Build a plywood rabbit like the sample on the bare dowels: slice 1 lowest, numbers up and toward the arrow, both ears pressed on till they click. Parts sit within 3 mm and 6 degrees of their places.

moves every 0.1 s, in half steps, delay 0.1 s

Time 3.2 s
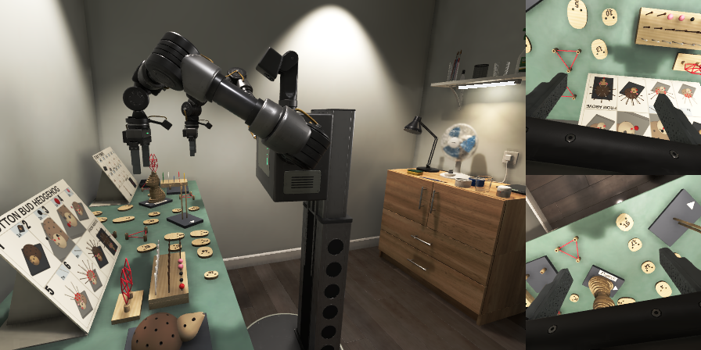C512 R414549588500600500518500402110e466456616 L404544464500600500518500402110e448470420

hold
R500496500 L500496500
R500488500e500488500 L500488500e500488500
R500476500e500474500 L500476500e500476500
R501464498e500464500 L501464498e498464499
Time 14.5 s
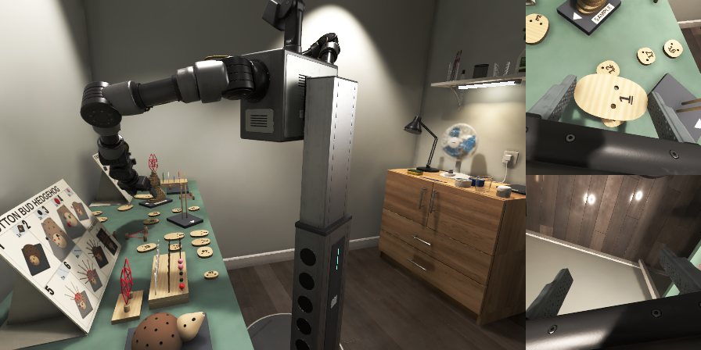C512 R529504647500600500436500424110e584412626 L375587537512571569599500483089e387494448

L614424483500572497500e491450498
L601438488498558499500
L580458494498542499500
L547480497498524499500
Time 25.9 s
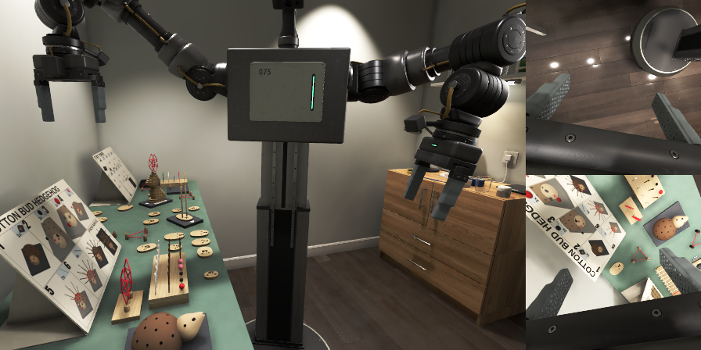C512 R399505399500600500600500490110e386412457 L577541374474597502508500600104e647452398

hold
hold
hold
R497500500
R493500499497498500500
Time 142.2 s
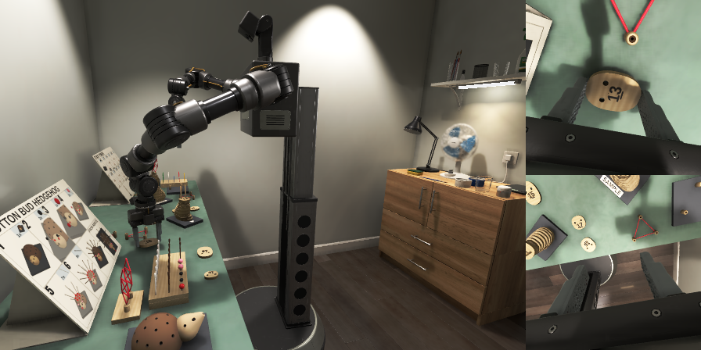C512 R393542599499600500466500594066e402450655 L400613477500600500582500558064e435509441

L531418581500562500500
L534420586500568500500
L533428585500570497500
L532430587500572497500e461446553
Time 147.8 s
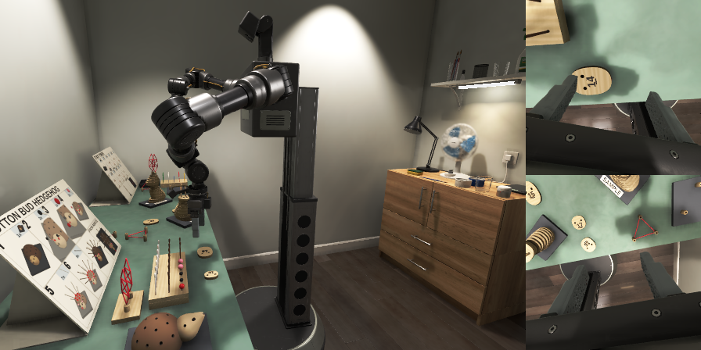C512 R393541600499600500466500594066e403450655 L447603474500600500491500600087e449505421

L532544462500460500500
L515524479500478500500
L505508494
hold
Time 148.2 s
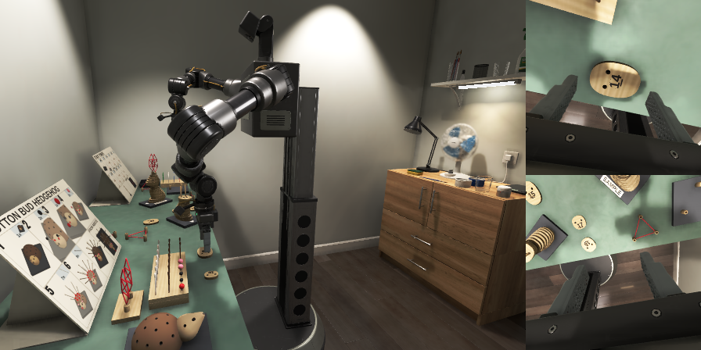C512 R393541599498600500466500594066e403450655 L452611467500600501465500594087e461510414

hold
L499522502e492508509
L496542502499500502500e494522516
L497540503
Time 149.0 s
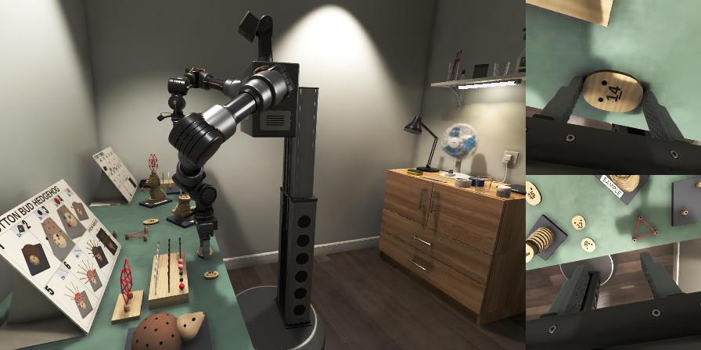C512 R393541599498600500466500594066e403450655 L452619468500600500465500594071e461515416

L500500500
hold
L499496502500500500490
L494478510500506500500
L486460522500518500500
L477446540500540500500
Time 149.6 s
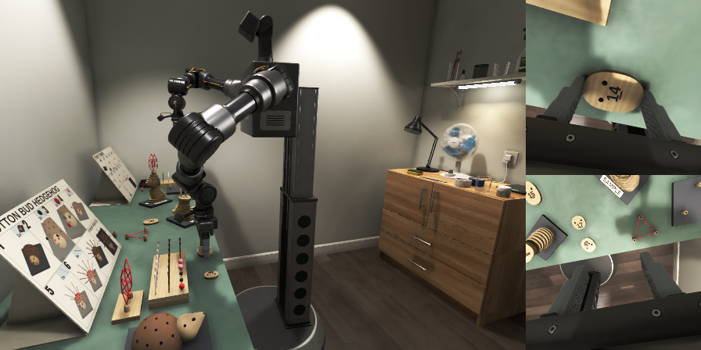C512 R393541599498600500466500594066e403450655 L451617469500600500467500594070e460514416

L471442554500560500500
L467444558498572499500
L466450555498574499500
L469456552500572500500e438466552
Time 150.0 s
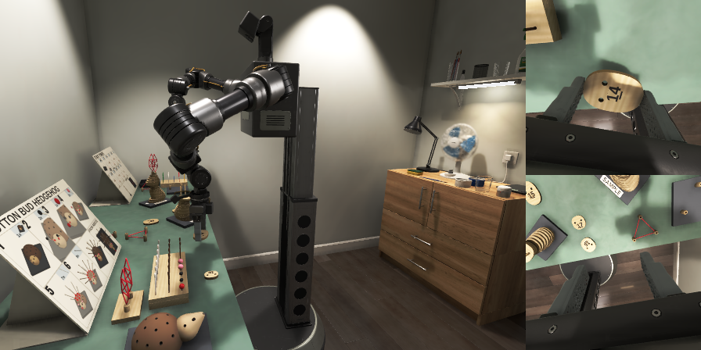C512 R393541599498600500466500594066e403450655 L445606479500600500506500600070e448508424

L470458551500572500500
L472460549500572500500
L472462549500572500500
L472464549500572500500
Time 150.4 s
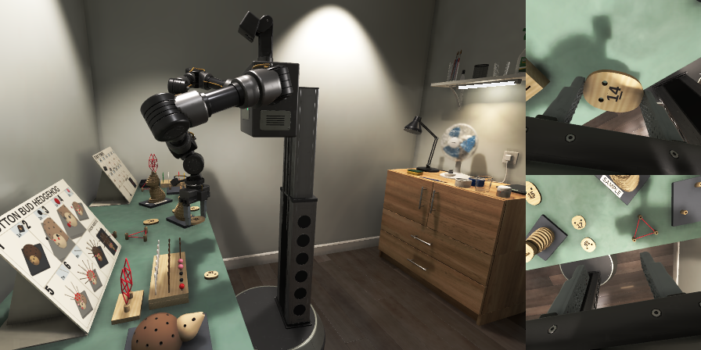C512 R393541599498600500466500594066e402450655 L439596489500600500556500583070e436501435

L472464549500572500500
L472464549500570500500
L470464551500572500500e465462551
L470466551500572500500e468462554
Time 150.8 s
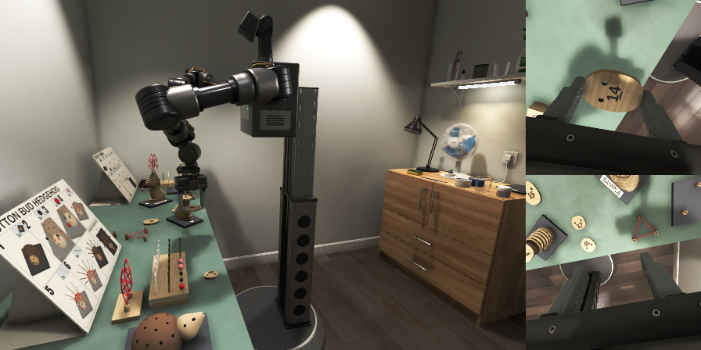C512 R393542600498600500466500594066e402450655 L433589500499600500590500543070e428495445

L470466551500572500500e472462552
L469464555500572500500
L467462558500572500500
L466462563500572500500
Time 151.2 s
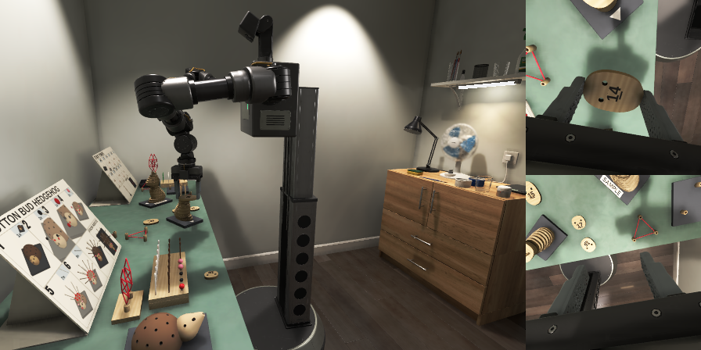C512 R393541600498600500466500594066e402450655 L426581511499600500600501491070e421487457

L466462565501570498500
L470472561500558500500
L476482548500542500500
L487490528502522501500
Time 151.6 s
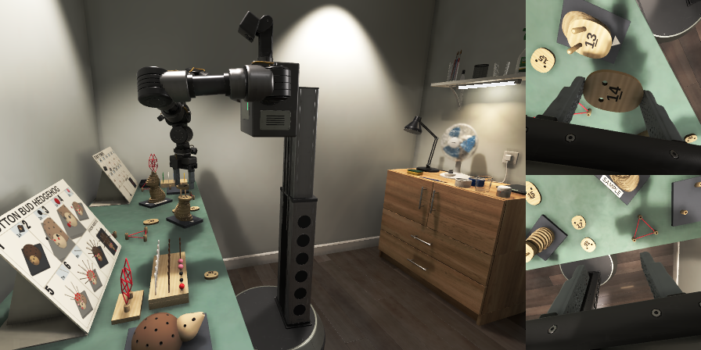C512 R393542600498600500466500594066e402450655 L419574524500600500584500446070e417480469

L495496509502508501500
hold
hold
hold
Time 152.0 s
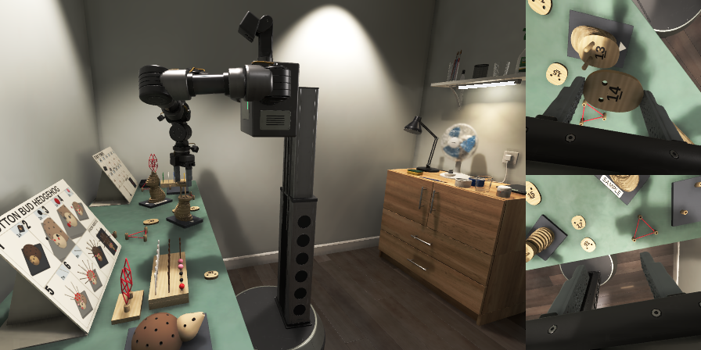C512 R393541600498600500466500594066e402450655 L418573528500600500578501437070e417479473

hold
L497504529
L492508553498500499500
L493510552
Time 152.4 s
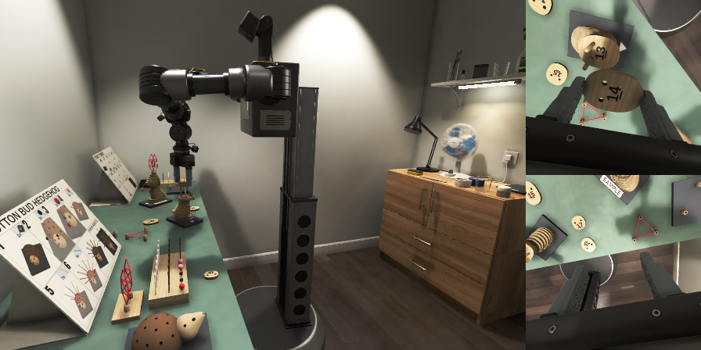C512 R393541599498600500466500594066e403450655 L417573530500600501578501437070e416479474

L494510535
L498510514
L500510503
L500514497
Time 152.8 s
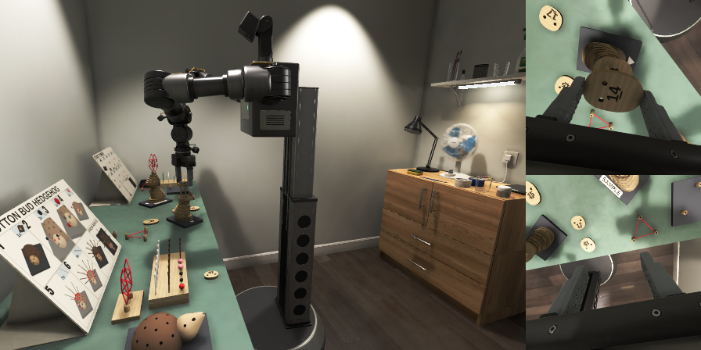C512 R393542600499600500466500594066e403450655 L416576538500600499578499437070e416481483

L500524500
L502546501
L500564500
L500558500
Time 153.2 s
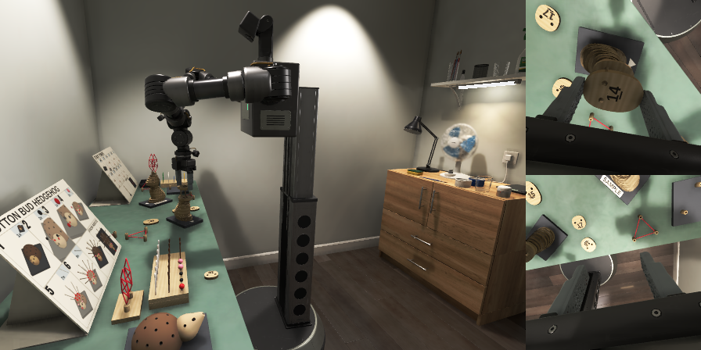C512 R393541599498600500466500594066e402450655 L416581538500600500578500437070e416485484

L500536500
L501516498
hold
hold
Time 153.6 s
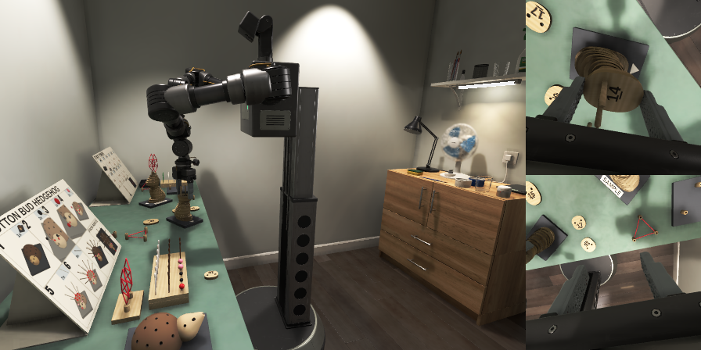C512 R393541599498600500466500594066e402450655 L416590538500600500578500437070e417491485

hold
L500502500498498499515
hold
L500502500500500500500
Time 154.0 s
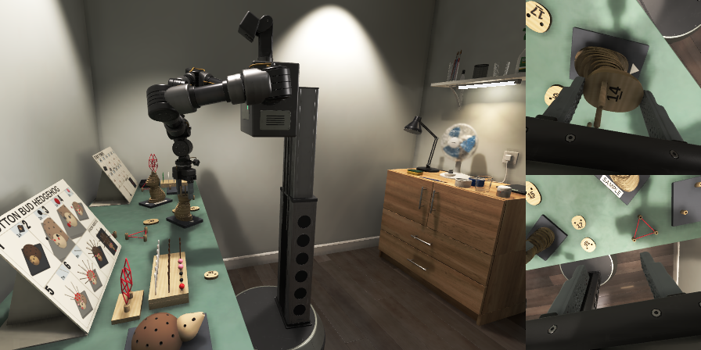C512 R393541600498600500466500594066e403450655 L416590538500600500578500437070e417491485

hold
L498496499
L488478490501494498500
L471458481503482497500
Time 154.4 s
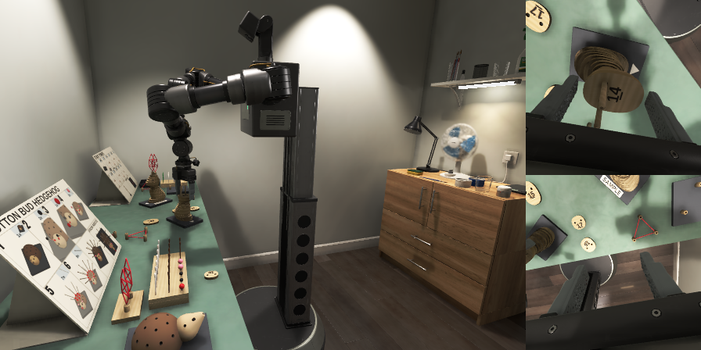C512 R393542600499600500466500594066e403450655 L416590537500600500578500437085e417491485

L438448477505462497500
L409454478509442495495
L394482486512432495500
L390516497515426497500
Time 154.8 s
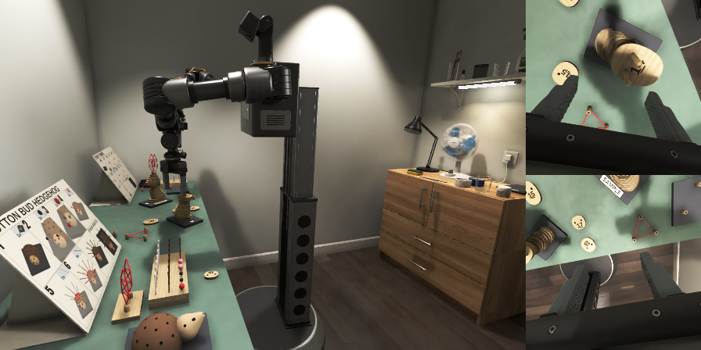C512 R393541600498600500466500594066e403450655 L404581533502600504591499459085e417486478

L407552505514428499500
L423576508514426502500
L443600509515428504500
L458610506513432506500
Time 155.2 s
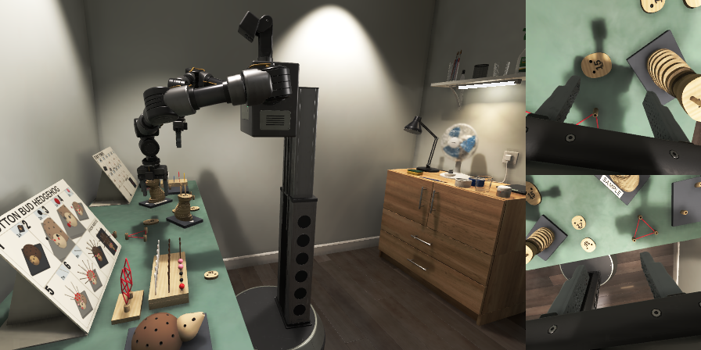C512 R393542600498600500466500594066e403450655 L384589534500599515599498512080e418495479

L478598505510446506500
L490574502508464506500
L497542503505482504500
hold
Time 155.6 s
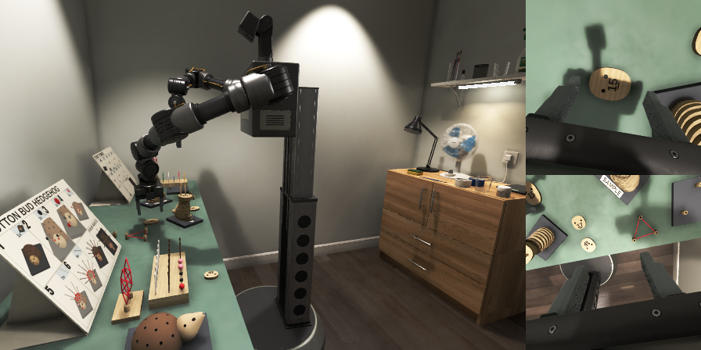C512 R393541599498600500466500594066e403450655 L378609534490597521587499549080e423511482

hold
hold
hold
hold
L500522497499500502500
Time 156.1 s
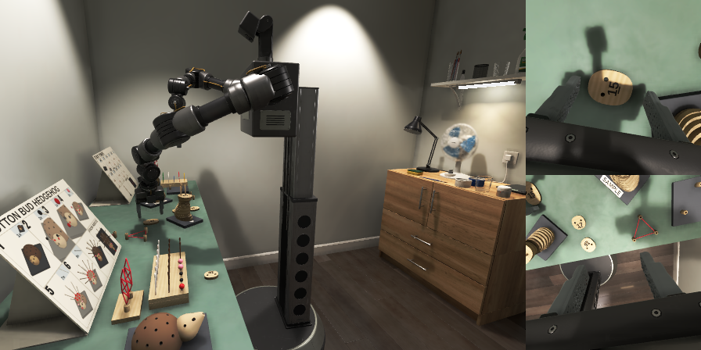C512 R393541600498600500466500594066e402450655 L378611535489597521586499552080e424513482

L500542497
L501542498499502502500
L500526500499502502472
L498512499
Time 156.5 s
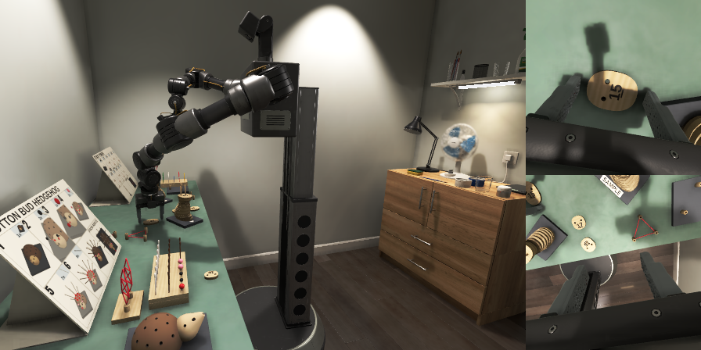C512 R393541600498600500466500594066e403450655 L378617534488597521586500551080e426517486

hold
hold
hold
L500500500
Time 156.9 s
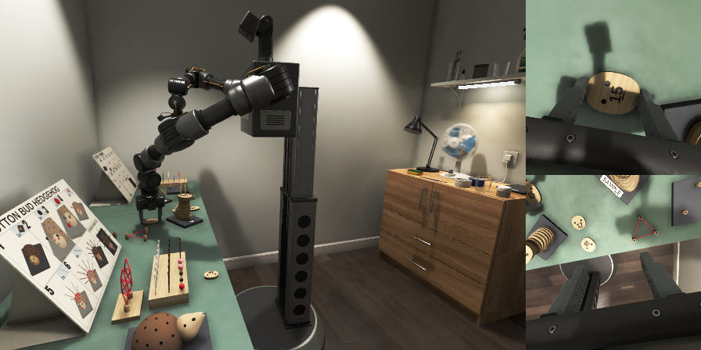C512 R393541600498600500466500594066e403450655 L377618534488597520586500551063e426517487

L503496500500500500490
L508476499502506501500
L515452497502518501500
L529426493500540500500
L547410490498560499500
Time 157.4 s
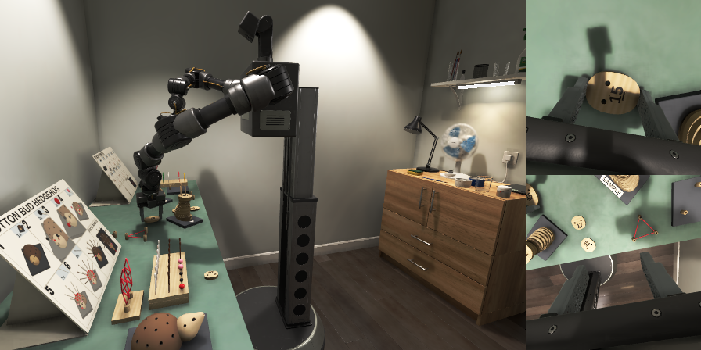C512 R393542600499600500466500594066e402450655 L379614534488597521589501546063e425514482

L554408488500568497500
L556416489500570497500
L556422489500572497500
L559420489500574497500
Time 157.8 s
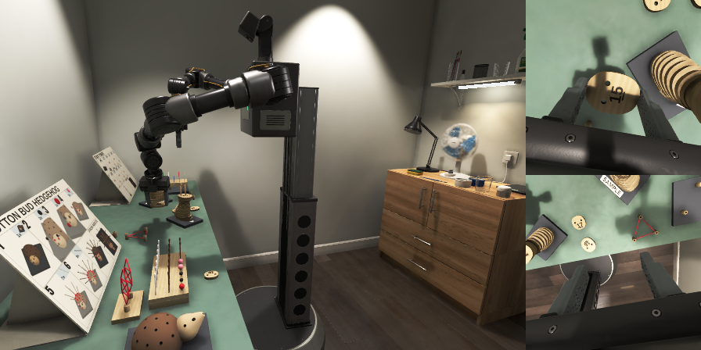C512 R393541599499600500466500594066e403450655 L389595532498597524600501502063e421500470

L564420489500572497500
L567420491500568497500
L564434496501556498500
L551456501501540498500
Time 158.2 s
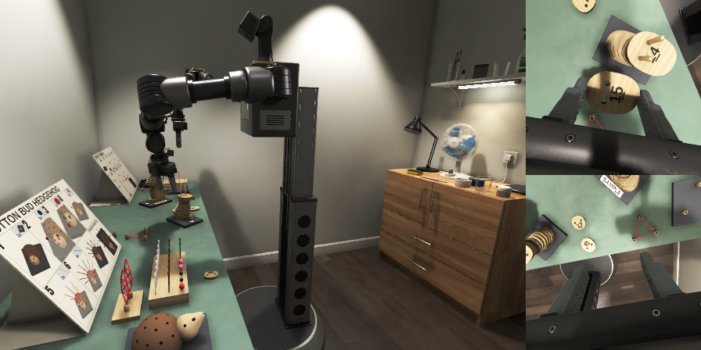C512 R393542600499600500466500594066e403450655 L402579530511597521588501452063e419484465

L529478503498520499500
L509492502498508499500
hold
hold
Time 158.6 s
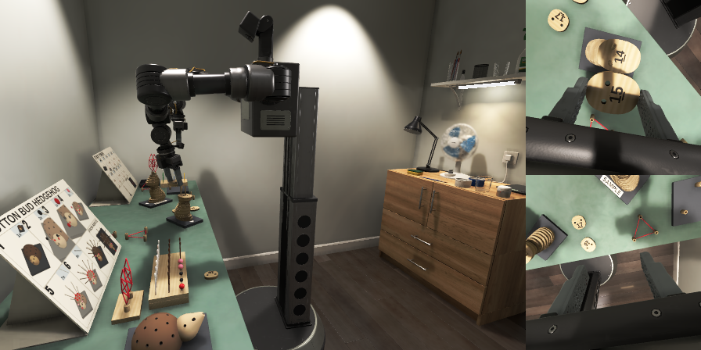C512 R393541600498600500466500594066e403450655 L409573530515597519578500437063e418479465

L521502525
L539504546
L538508545498500499500
L522510529
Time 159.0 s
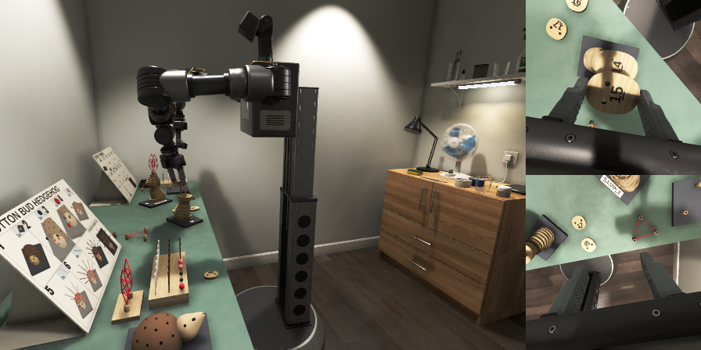C512 R393541599498600500466500594066e402450655 L413573535515597519578500437063e418480468

L510510513
L503510503
L501514498
L500522500
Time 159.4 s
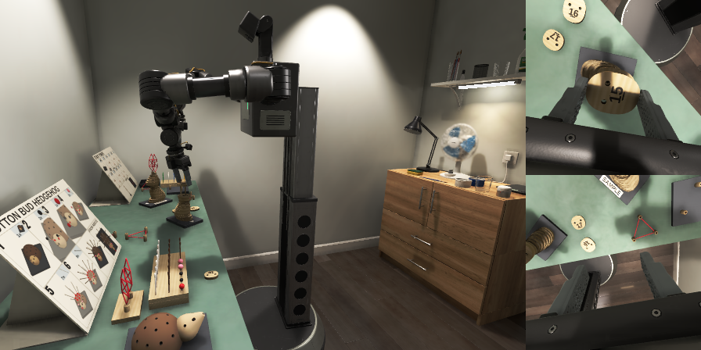C512 R393542600498600500466500594066e403450655 L416575539516597518578499437063e417483472

L499538502
L500552500
L500546500
L500532500
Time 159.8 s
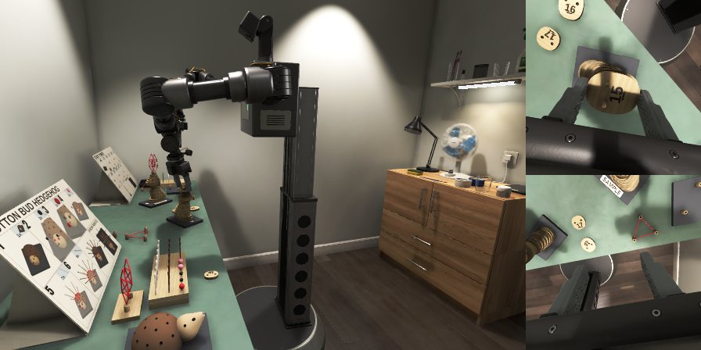C512 R393541600498600500466500594066e402450655 L416583539516597518578499437063e418488473

L501516498
hold
hold
hold
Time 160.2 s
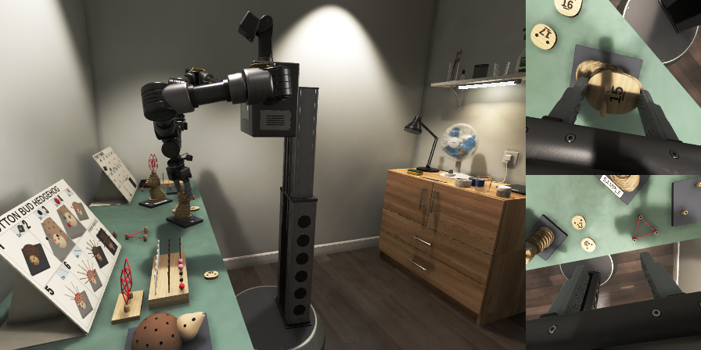C512 R393541599498600500466500594066e403450655 L416587539515597518578500437063e418491473

L500500500500500500515
hold
hold
hold
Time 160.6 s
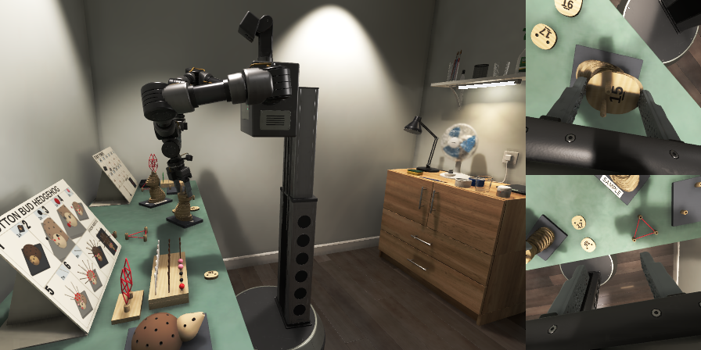C512 R393541600498600500466500594066e403450655 L416587539515597518578500437073e418491473

R501504498 L501496498
R508524494 L502476486500498500500
R516548484 L501454467500494500500
R526576475 L503438440500484500500
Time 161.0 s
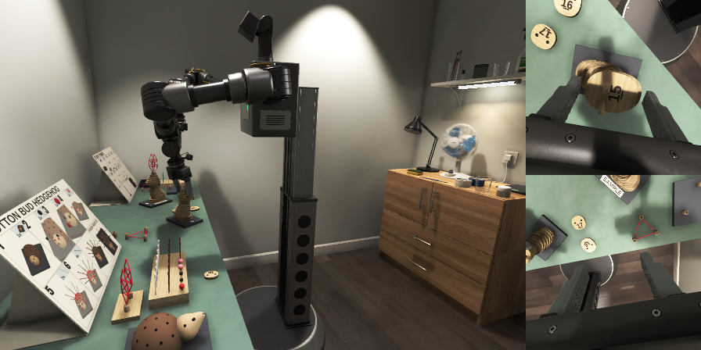C512 R393544599499600500466500594066e402451654 L416585538515597518578499437078e418490472

R534600466500506500504 L506432419500476500500
R539612463500526500500e467578449 L507432404500472500500
R538612464500548500500 L507436401500468500500
R537608466500564500500 L508440400498466499500
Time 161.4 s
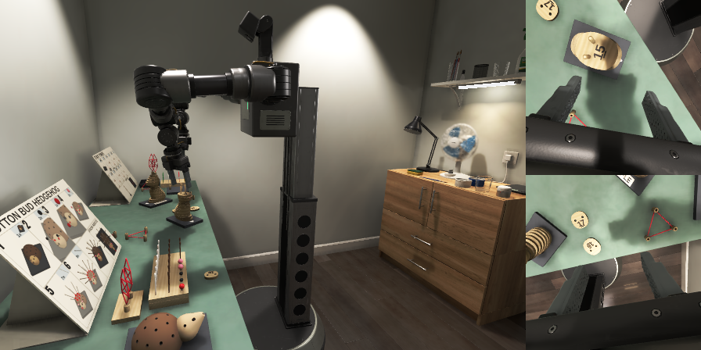C512 R400563593499600500474500596070e395465646 L417572522512597520587500450078e422480453

R537606468498570499500 L508442400500466497500
R536602470497572500500 L507444399501464498500e565452401
R533600470499572502500 L507446399500464500500e571458406
R534604469500572500500 L507446396500466500500e578462414
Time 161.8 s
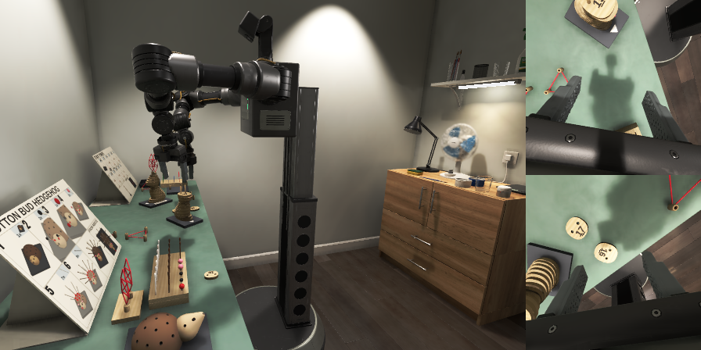C512 R407586586500600500522500598070e393485636 L418559501507597523596500474078e433471431

R533604470500568500500 L508448394500468500500
R526588475500552500500 L508450394498468499500
R519564484499534502500 L508452400498472499500
R509534492499516502500 L507458414500478500500
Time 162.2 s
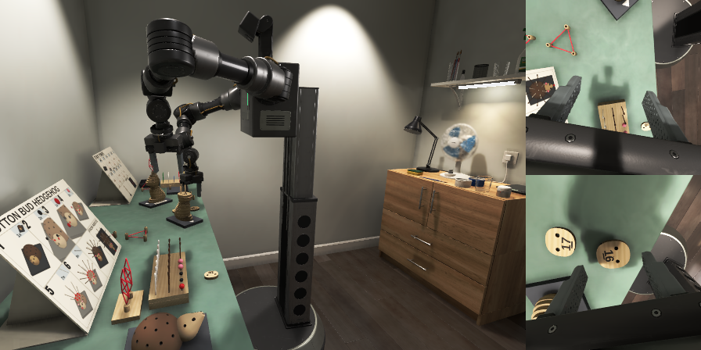C512 R413607580500600501564499577070e395504628 L420548479500597524600500498078e451463413

R504512498 L506468434500484500500
R500500500498500499500 L502484463
hold
L497500500498500499500
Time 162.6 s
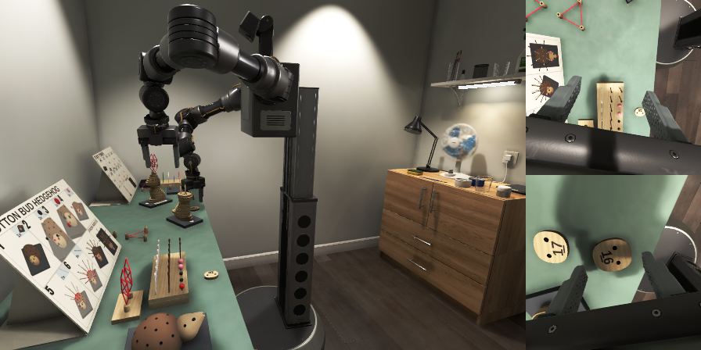C512 R415611579500600500570500572070e397508627 L421541464497597524599500510078e464461405

R500500500
R500504500
R500522500502502501500e502510491 L503500500
R498540499e507522488
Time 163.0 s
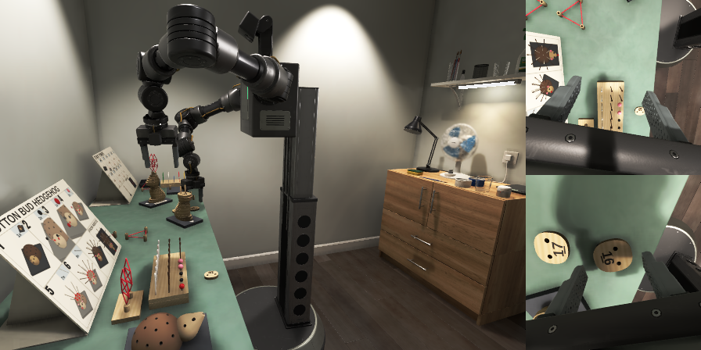C512 R414611579500600500570500572070e397508628 L421541464498597523599500510078e463461405

R498540499e509524492
R499526502499500502472
R499514502
R500504500
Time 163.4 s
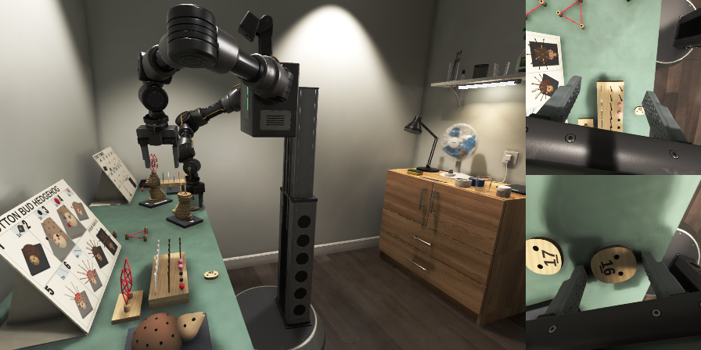C512 R414619579500600500570500571067e398512626 L421542464498597523599500510078e463461405

R500500500500500500500
R501496498500498500490
R499474492500488500490
R497448485500472500500
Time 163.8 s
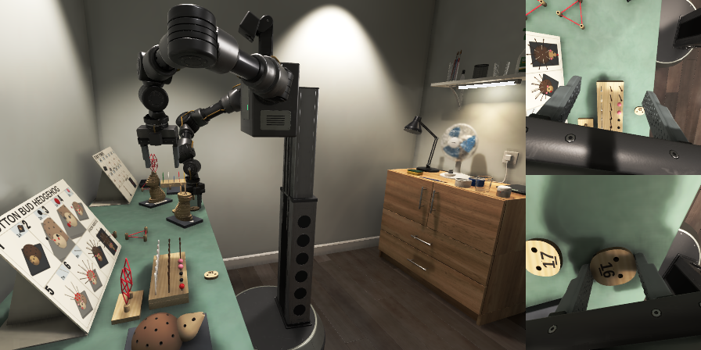C512 R414619579500600500570500572053e398513626 L421542464498597523599500510078e463461405

R497430476500452500500
R499424467500434500500
R497428463500426500500e476434454
R497432463501424498500
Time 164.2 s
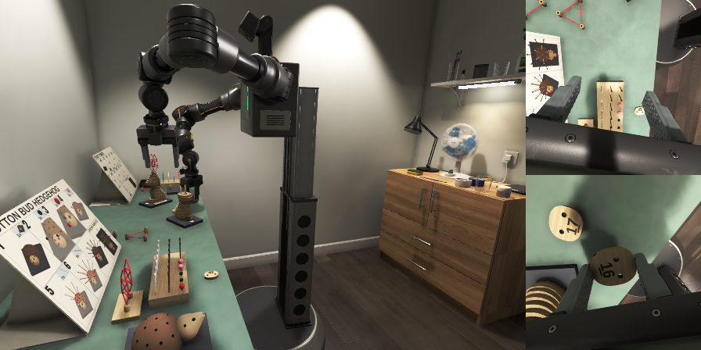C512 R414606574499600499543501590053e394503622 L421541465498597523599500510078e463461405

R497436463501424498500
R497436461500424500500
R497438461500424500500
R496438458500424500500
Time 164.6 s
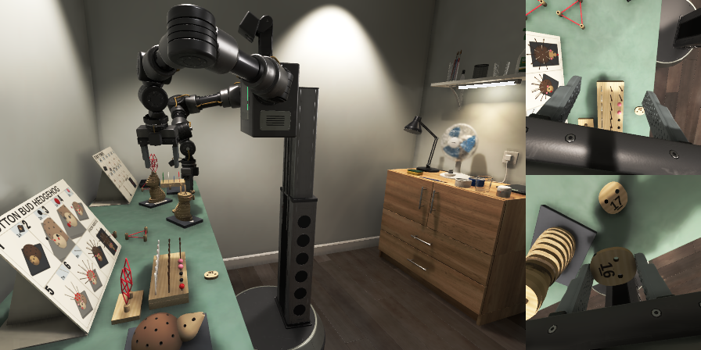C512 R413592566500600500489500599053e391490612 L421542464498597523599500510078e463461405

R496438455500426500500e497436453
R497436451500426500500
R498446449500438500500
R500462453500454500500
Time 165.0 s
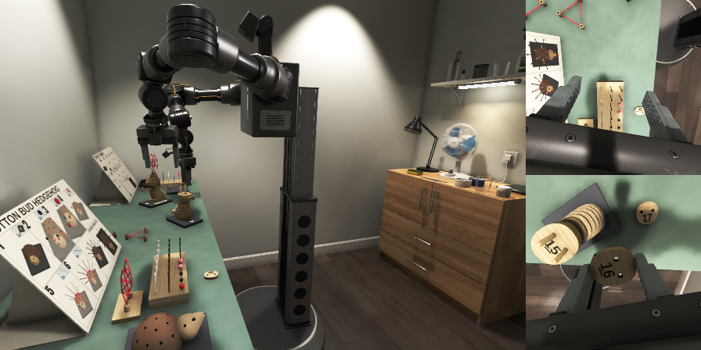C512 R412578556500600500438500578053e390477603 L421541464498597523599500510078e463461405

R499480473500474500500
hold
R500500500
hold
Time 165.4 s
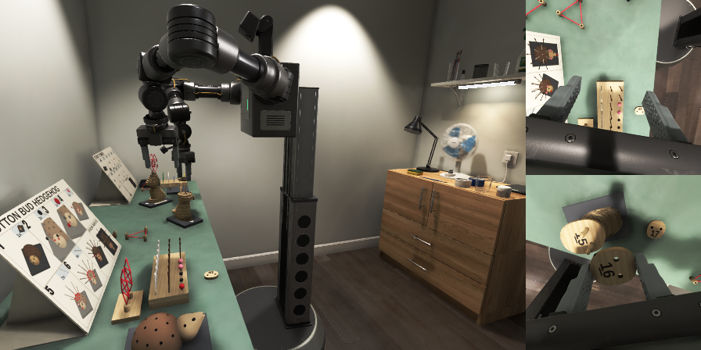C512 R412573550500600500422500563053e391472597 L421542464498597523599500510078e463461405

R502500494
R509502468
R513506441
R512508442500502500500
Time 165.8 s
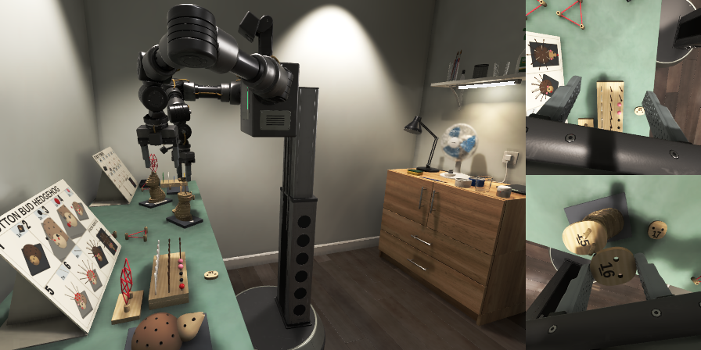C512 R413573548500600500422500563053e391472595 L421541465498597523599500510078e463461405

R507508461
R504510483
R503512497
R500514503
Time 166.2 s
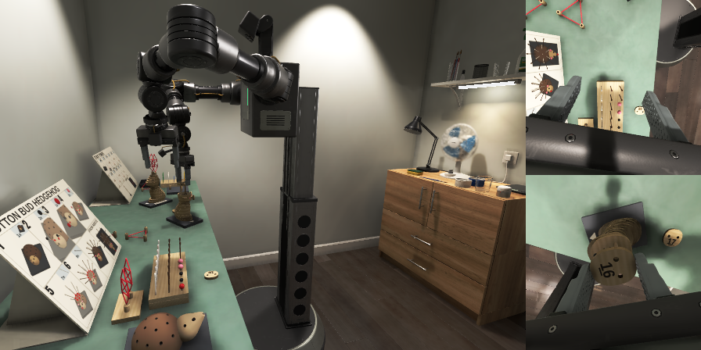C512 R415575538500600500423500563053e393475586 L421542464498597523599500510078e463461405

R499520502
R500530500
R500540500
R500536500
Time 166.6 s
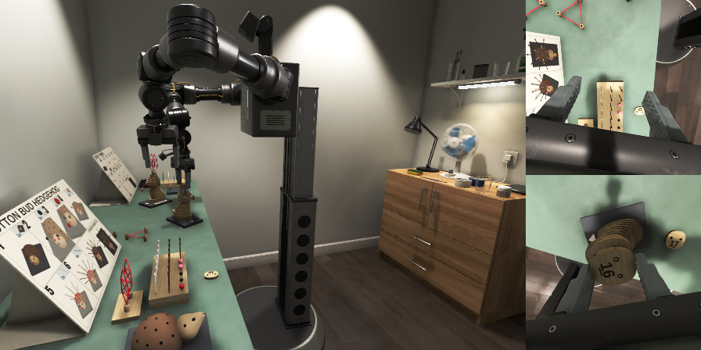C512 R415580539500600500423500563053e394479586 L421541464498597523599500510078e463461405

R500528500
R500514500
R500504500
hold
